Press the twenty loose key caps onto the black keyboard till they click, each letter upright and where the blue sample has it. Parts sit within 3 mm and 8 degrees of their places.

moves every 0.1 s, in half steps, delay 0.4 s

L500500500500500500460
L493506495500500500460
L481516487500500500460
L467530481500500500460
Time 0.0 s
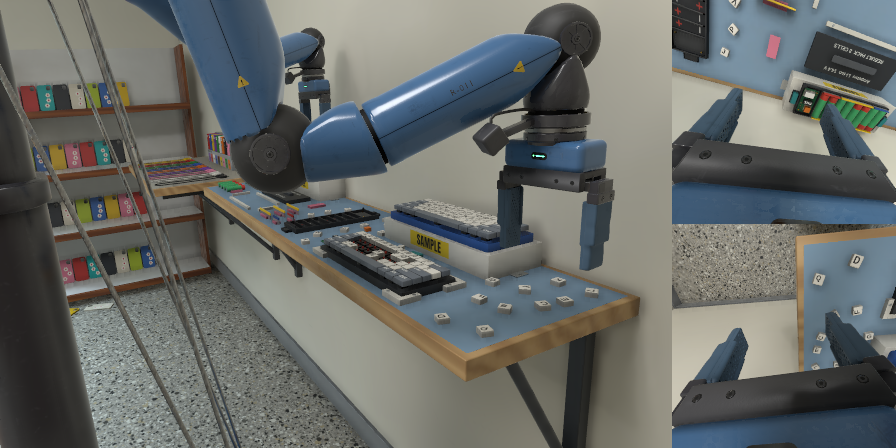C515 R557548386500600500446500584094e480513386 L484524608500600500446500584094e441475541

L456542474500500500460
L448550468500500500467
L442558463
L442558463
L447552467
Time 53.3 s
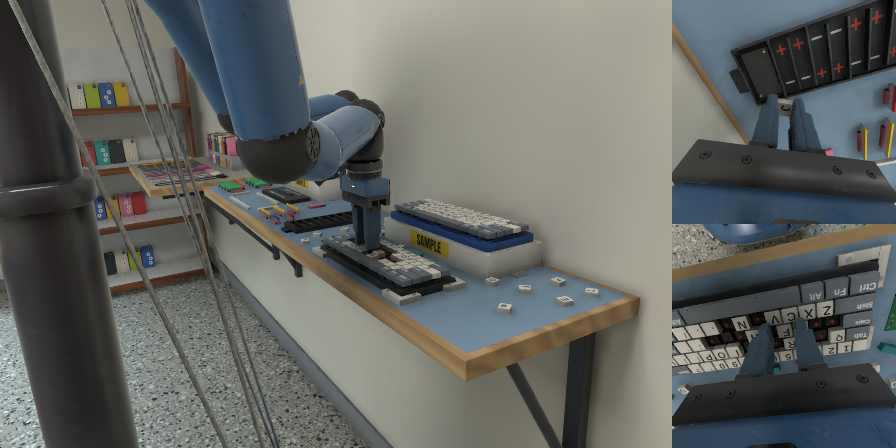C515 R510570474500600500456500590027e480513400 L505566564500600500400500507017e451506506

R554498434500506500500 L509500410500566500500
R554500434499506498500 L509502410498566501500
R556500436499506498500 L509502410498566501500
R554500437499506498500 L509500410499566498500
R554500437500506500500 L509500410499566498500
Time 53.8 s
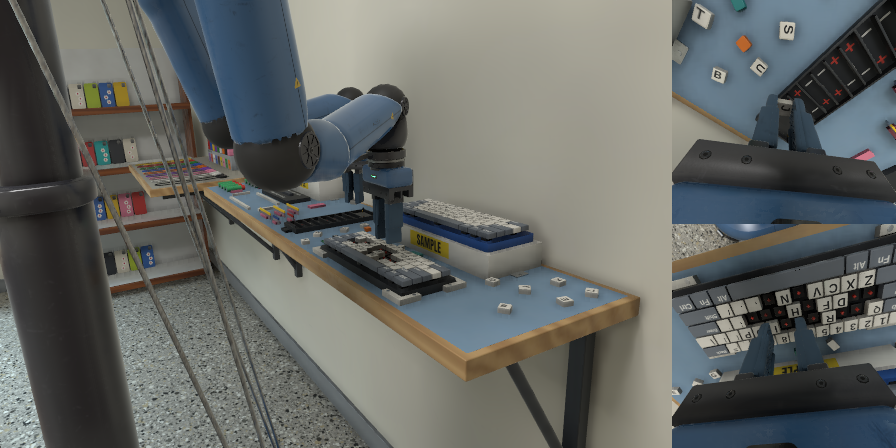C515 R520565462500600500459500591027e480514394 L507565543500600501417499556017e446511494

R556500436500506500500 L509500407498566501500
R560500438499506498500 L509500407498566501500
R562500441499506498500 L511500409500566500500
R563500445499506498500 L509502410500566500500
R565500446499506498500 L510500411497566500500
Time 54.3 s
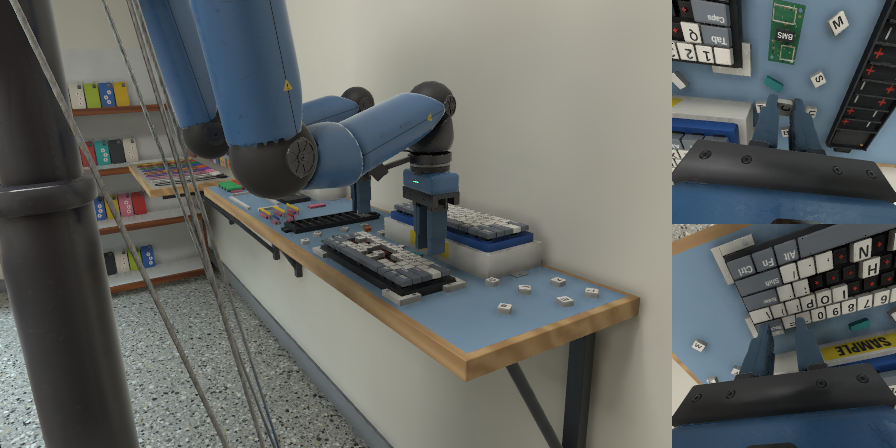C515 R536565444499600501465499594027e479515388 L510565518500600501468499595017e439514484

R567500449500506500500 L509500410497566500500
R570500452500506500500 L509500410500566500500
R572500458499506498500 L511500409500566500500
R572500461499506498500 L512500410497566500500
R569504467 L510502417497560500500
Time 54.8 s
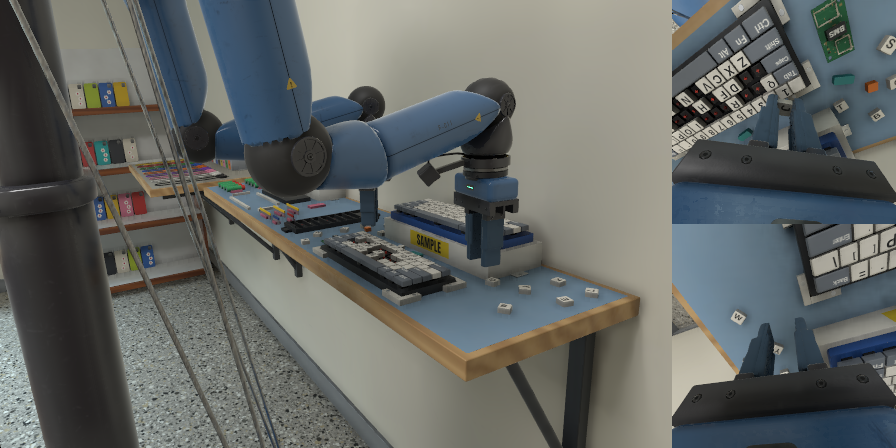C515 R553565428500600500470500595027e484514387 L513565492500600501531500595017e435515478

R561510476500504500500 L506504428500554500500
R542518485 L504512449500542500500
R523520490499502498500 L502516469497528500500
R509512498499502498500 L501510486497514500500
hold
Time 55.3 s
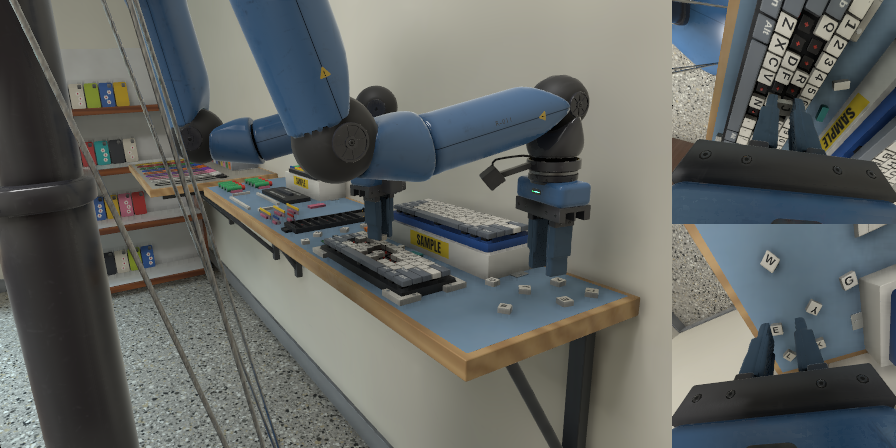C515 R573566417500600500475500597027e497511389 L516565468500600501580500560017e436515475

hold
hold
hold
hold
hold
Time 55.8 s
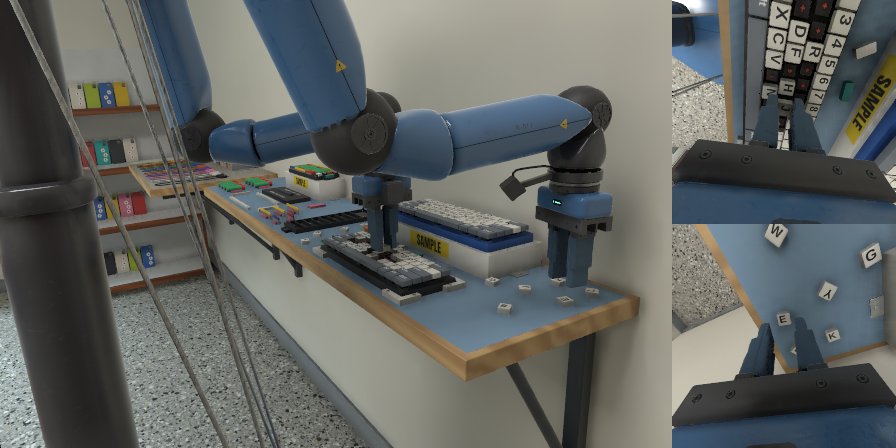C515 R578569416500600500477500597027e502510390 L516568462500600500590500544017e437514474

L499500498
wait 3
R499518498 L502506499
R497536500 L502512499
R497538500 L500512500
R500528500 L500510500
R500516500
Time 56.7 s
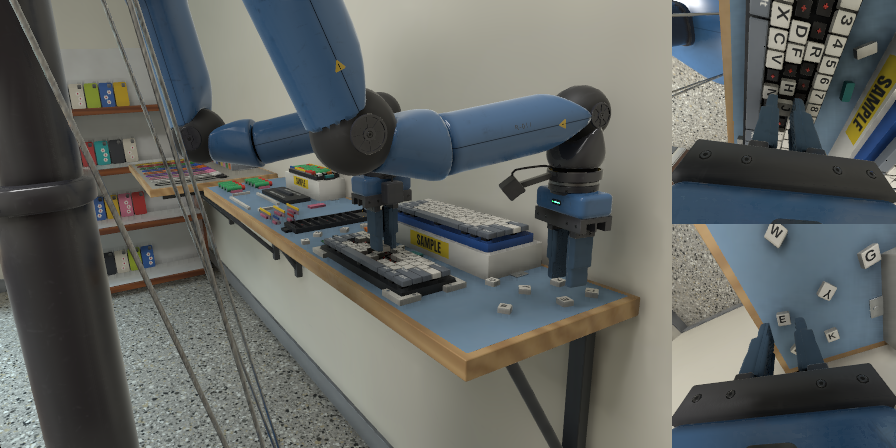C515 R578569416500600500477500597027e502510390 L516568462500600500590500544017e437514474

hold
hold
hold
hold
R500498500500500500487 L500500500503500500510
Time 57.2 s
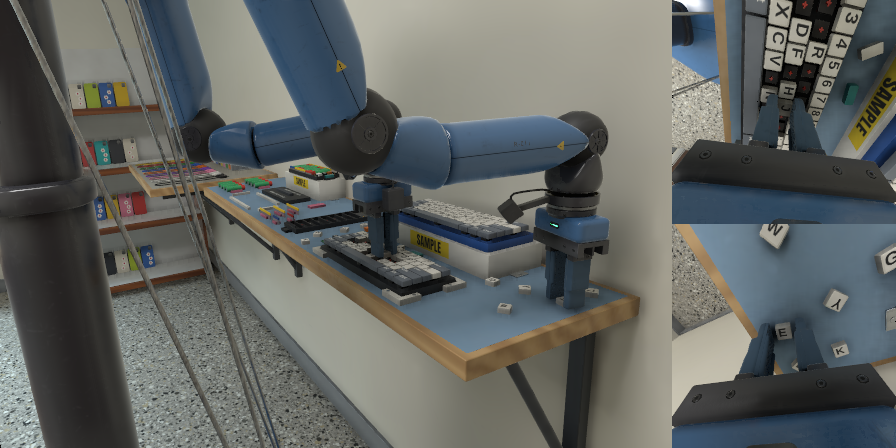C515 R577577416500600500477500597027e502509390 L516571462500600500590500544017e437514474

hold
R500500500 L500500500500500500500
hold
L498500501
hold
R500500500500500500496
hold
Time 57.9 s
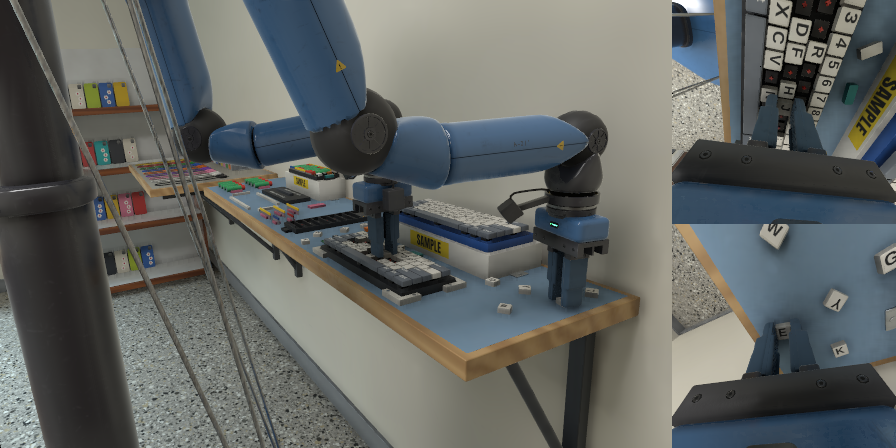C515 R577577416500600500477500597017e502510390 L516571462500600501590500544025e437514474

hold
hold
hold
L500500497
L502500496500498500500
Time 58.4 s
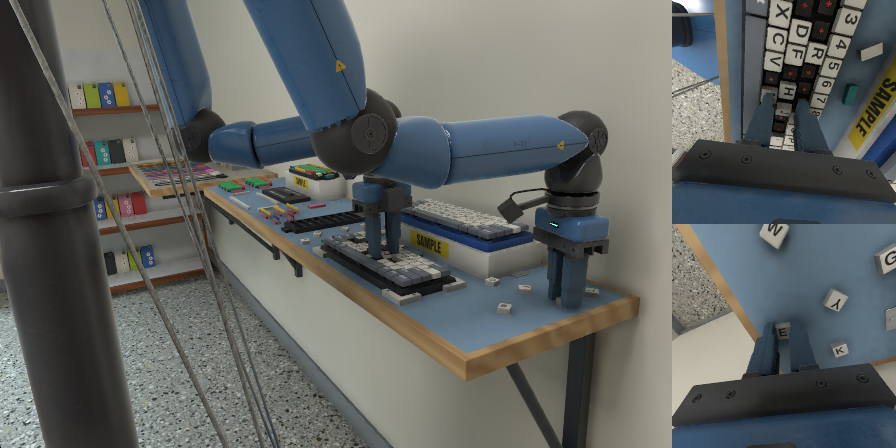C515 R577577416500600500477500597017e502510390 L516571462500600501590500544027e437514474

hold
L502500499
hold
hold
hold
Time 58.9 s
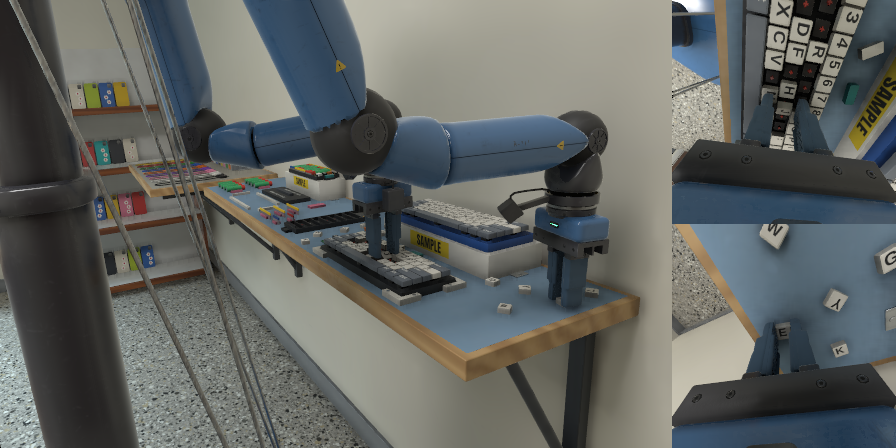C515 R577577416500600500477500597017e502510390 L516571461500600501590500545027e437514474

hold
L500500500500500500487
hold
hold
hold
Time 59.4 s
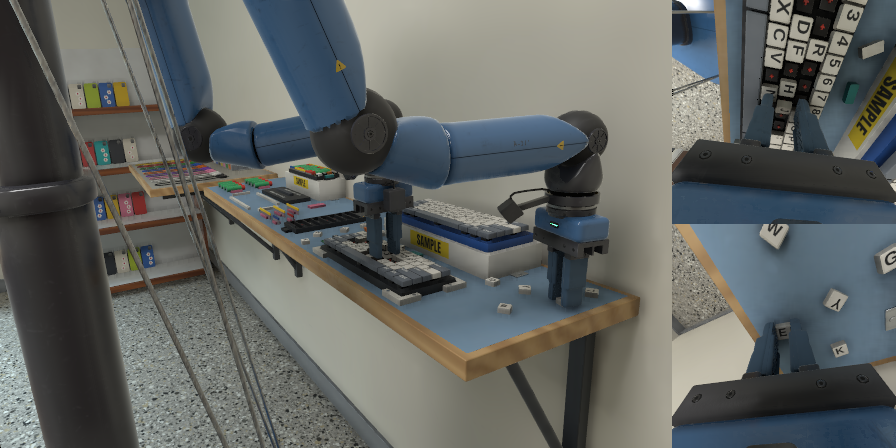C515 R577577416500600500477500597017e502510390 L517571461500600501589500545027e438514474

hold
L495490507497500500500
L493476517496500498496
L486472536495500497500
L476476558492500497500
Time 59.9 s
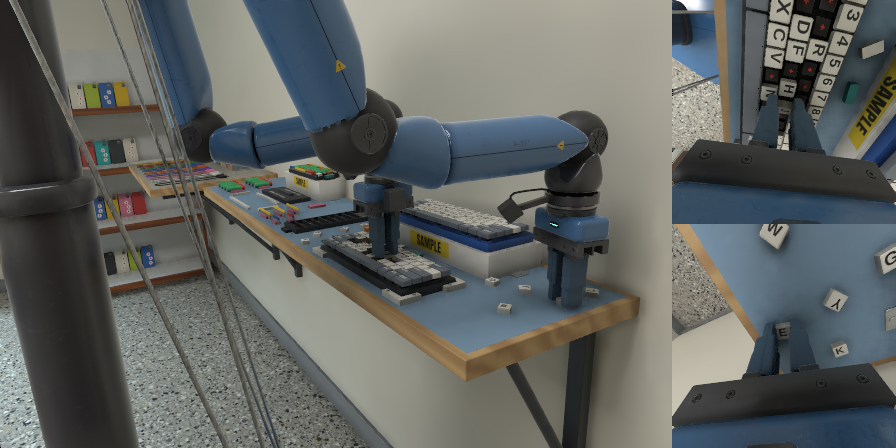C515 R577577416500600500477500597017e502510390 L517571461500600501589500545017e438514474

L470486579490500495500
L468494591490500495500
L473500597490500495500
L480500599489500494500
L490500601489500494500
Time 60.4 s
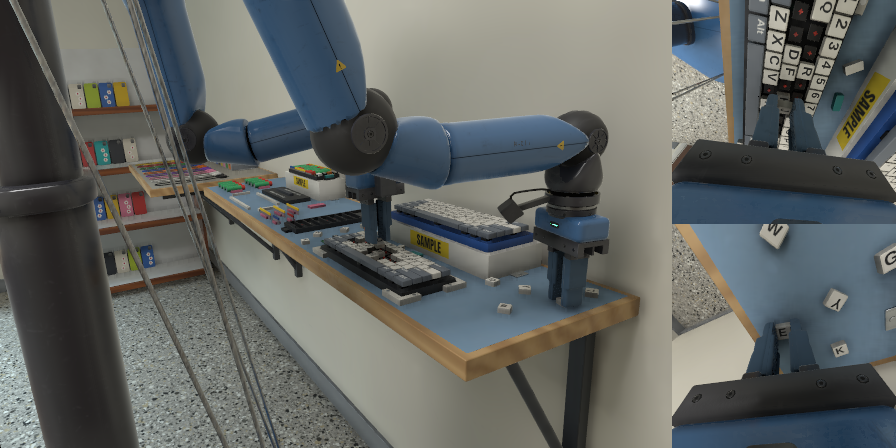C515 R577577416500600500477500597017e502510390 L513565469502600496589500545017e433515476

L499500602489500494500
L510500603489500496500
L520498602489500496500
L530498601489500494500
L539500596489500494500
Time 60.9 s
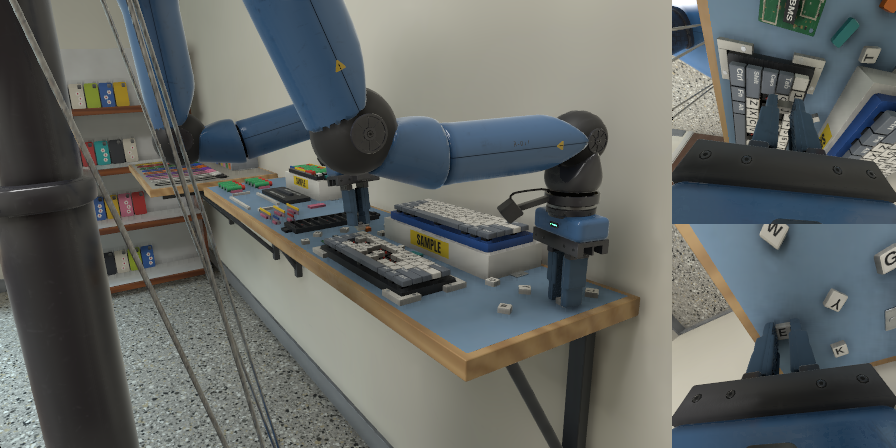C515 R577577416500600500477500597017e502510390 L507565496508598484589500545017e428515478

L546502593489500494500
L553506589489498494500
L551516577490498495500
L545528567492500494500
L531534545493500495500
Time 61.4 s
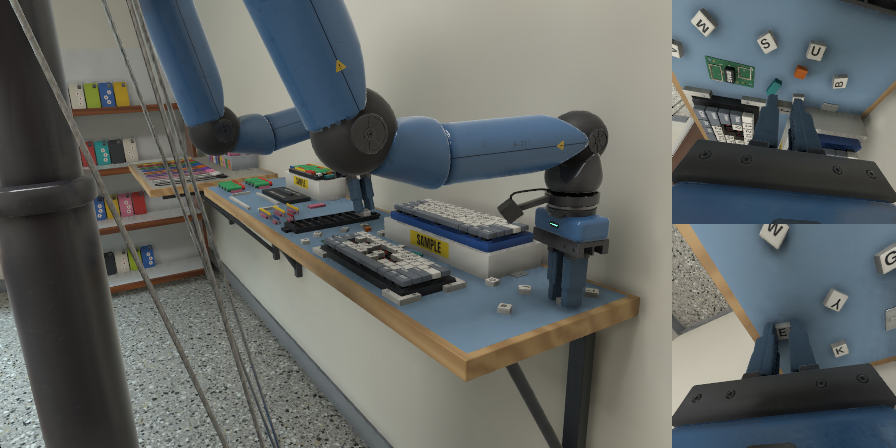C515 R577577416500600500477500597017e502510390 L513565523513595472590500544017e442512491

L517534522495500497500
L507524508
L500508500
hold
L499500498
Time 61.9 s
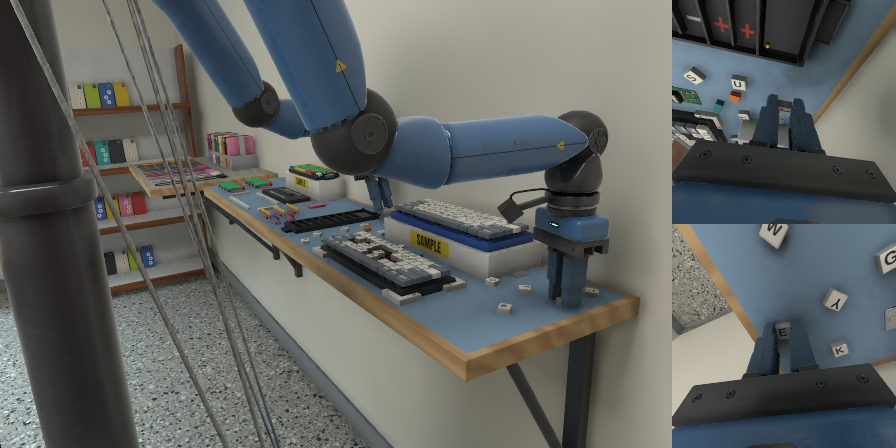C515 R577577416500600500477500597017e502510390 L525570543518591463589501545017e458501510

hold
hold
L502504499
L502510499
L500512500
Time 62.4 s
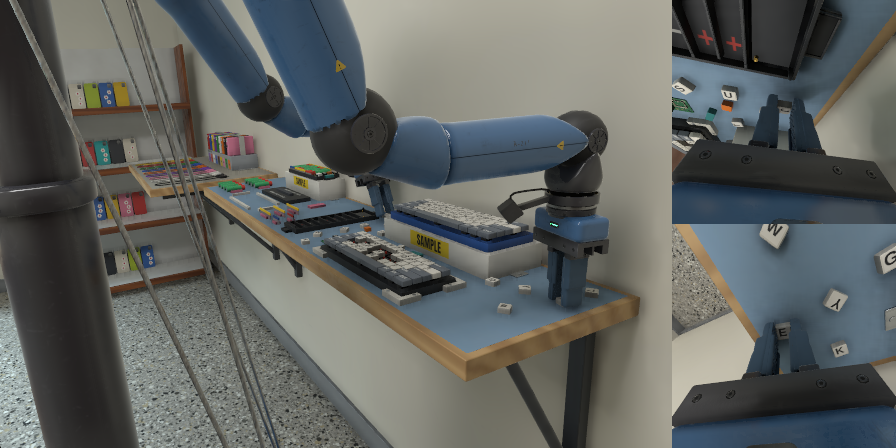C515 R577577416500600500477500597017e502510390 L526574544519591462589500545017e460499512

L500510500
L500506500
hold
hold
L500498500500500500510
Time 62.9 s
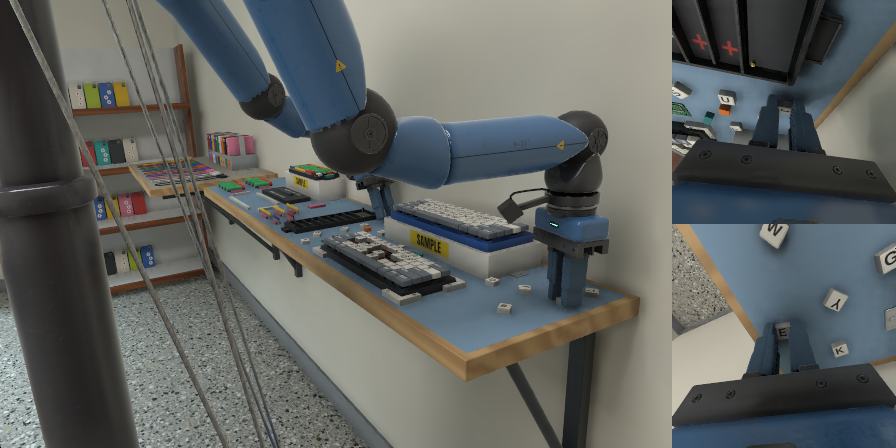C515 R577577416500600500477500597017e502510390 L526576544519591462589500545017e461499513

hold
L500500500
hold
hold
hold
R500482500 L500486500
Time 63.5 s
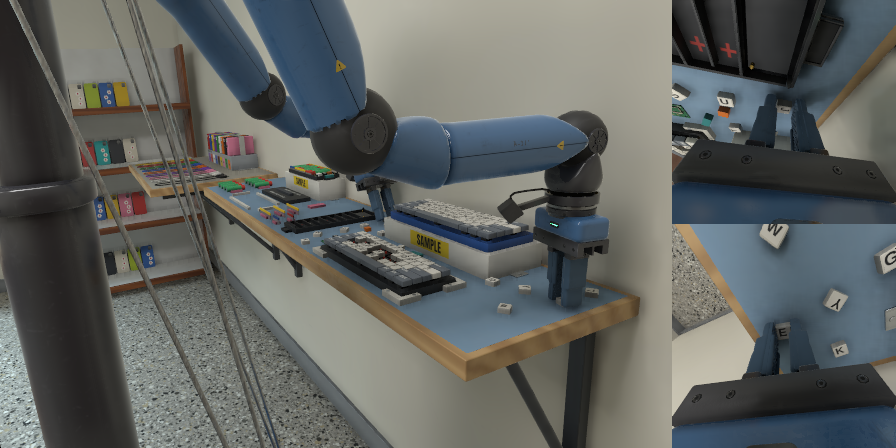C515 R577577416500600500477500597017e502510390 L526576544519591462589500545027e461499513

R500464500500498500500 L500472500503500500500
R499464498500480500500 L499466498508500503500
R499474498500462500500 L497466497515500508500
R500480500500450500500 L497472497526502512500
R500484500500444500500 L496484495533502516500
R500486500500442500500 L498496494534502518500
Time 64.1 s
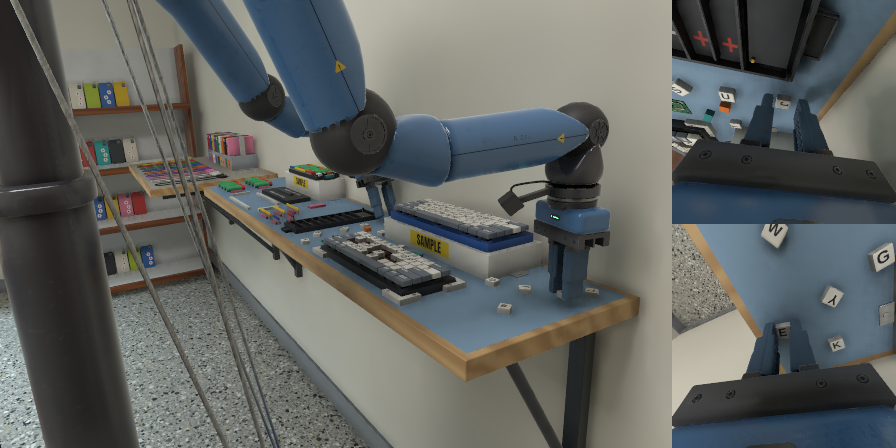C515 R578573416500600500476500597017e502510390 L526573544519591463589500545027e460500512

R499488498501442502500 L499502493532502515500
R500488500500446500500 L499506496523500512500
R500488500500452500500 L498506501517500507500
R498490501500464500500 L498504501508502503500
R500492500500476500500
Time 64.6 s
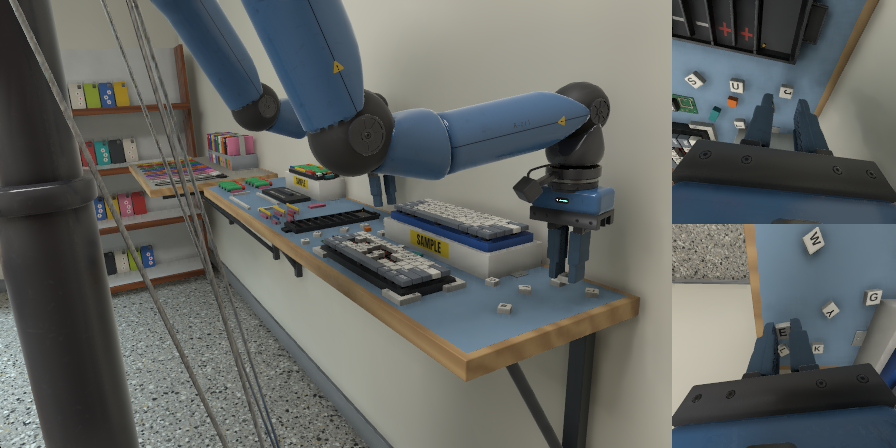C515 R577568416500600500434500576017e501510390 L526568543507599487590500543027e458504503

R500496500500486500500 L500500500500500500500
hold
hold
L503520500500498500500
L507538502
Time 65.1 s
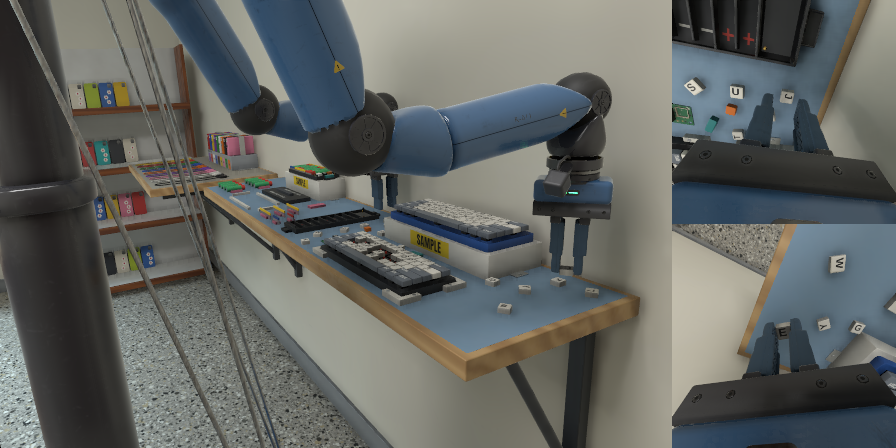C515 R577565416500600500410500544017e502510390 L526569543500600500590500543027e459505499

L507538502
L503528500500500500500
L500516500
hold
hold
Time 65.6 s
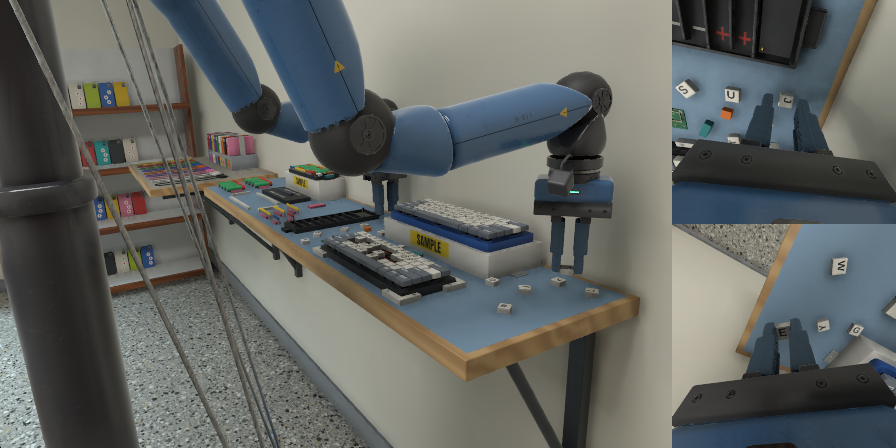C515 R577565416500600500409500542017e502510390 L526573543500600500590500544027e460504500

L499498498500500500487
hold
L500500500
hold
hold
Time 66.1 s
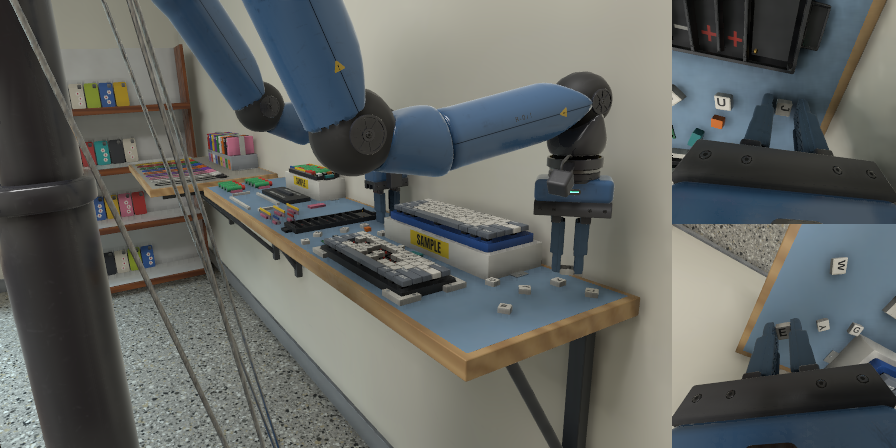C515 R577565416500600500409500542017e502510390 L527577543500600500590500544027e461504500

hold
L499496498500500500496
L495482497
L488466492
L472456480
L456456464
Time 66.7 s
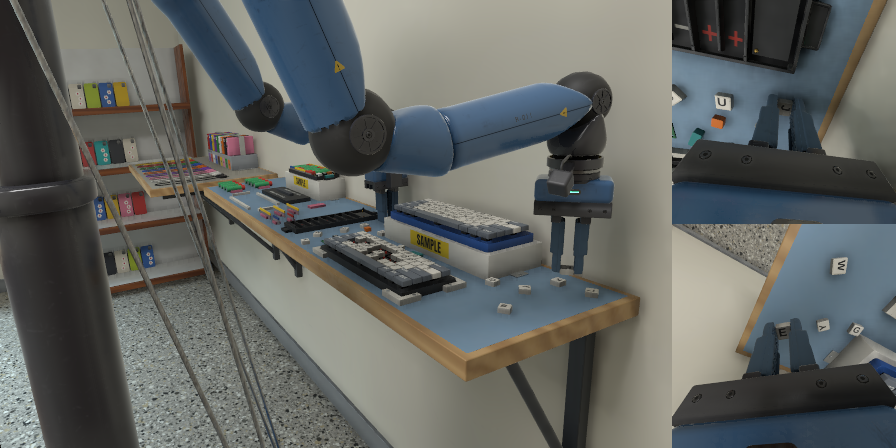C515 R577565416500600500409500542017e502510390 L527577543500600500590500544017e461504500

L444466445
L439476426
L446486414
L458494406
L473498402
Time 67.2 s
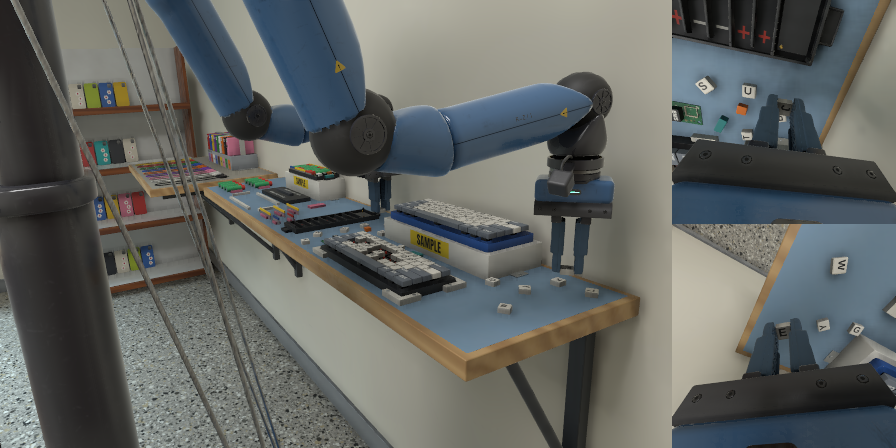C515 R577565416500600500409500542017e502510390 L521568539500600500590499544017e453508495

L485500397
L497502396
L506502397
L514500398
L520500398
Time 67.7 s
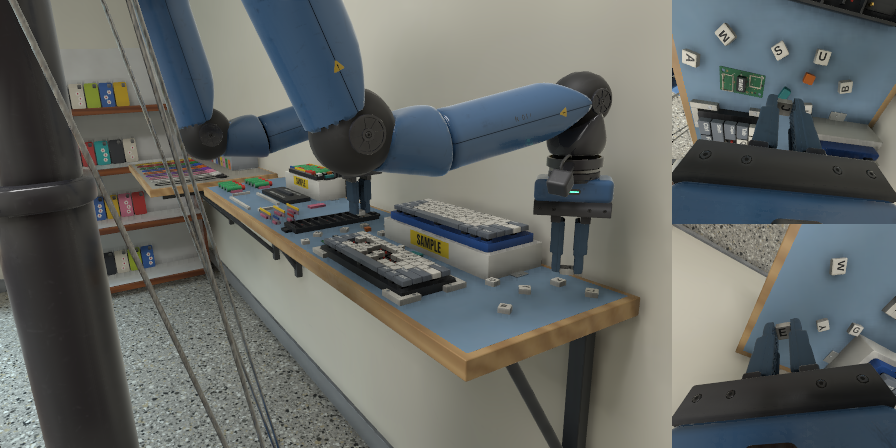C515 R577565416500600500409500542017e502510390 L508564515500600501590500544017e436514482

L523500398498498501500
L524500400
L522502407
L518504418499500498500
L514510440
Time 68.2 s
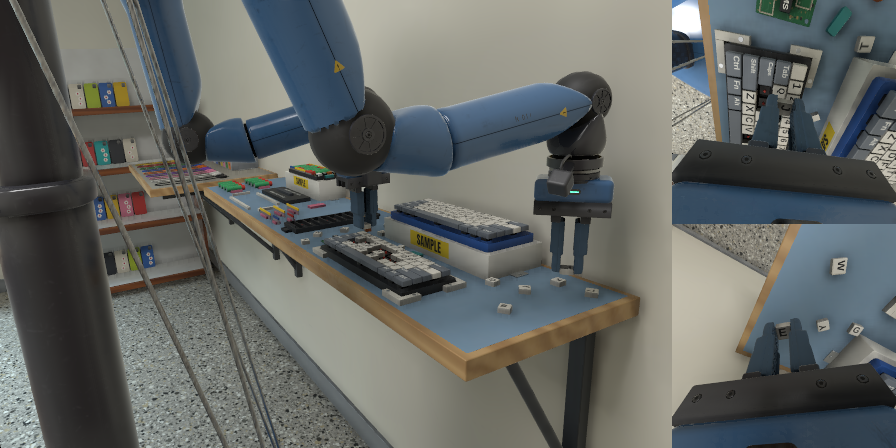C515 R577565416500600500409500542017e502510390 L510565487500600501590500544017e432515477

L508518464
L504512483
hold
hold
L500506500
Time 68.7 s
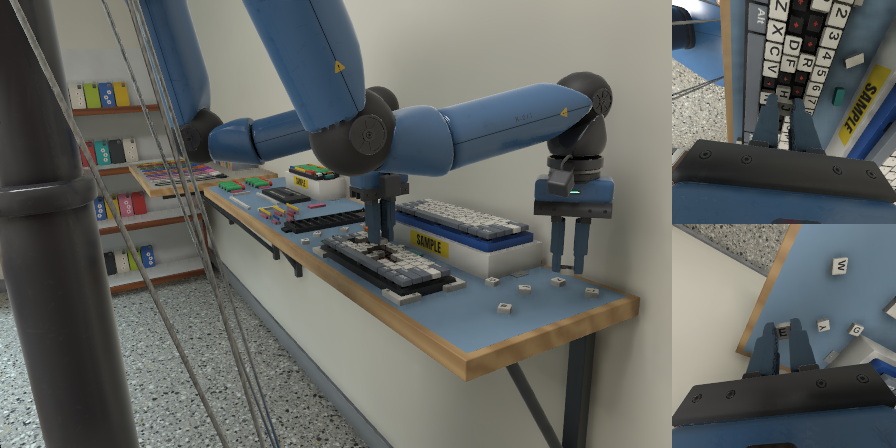C515 R577565416500600500409500542017e502510390 L516566464500600501590500544017e437514474

L500514500
L500514500
L500510500
L500506500
L500502500
